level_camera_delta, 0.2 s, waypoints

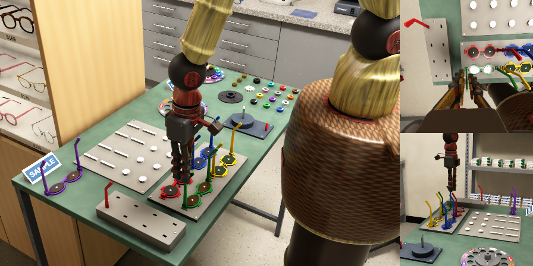R -18 633 770, -1 100 1, 50 0 86, 10. Base. Camera 754, 2 55 83, 100 -3 0

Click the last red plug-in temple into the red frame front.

R489464499500500500506 B500500500
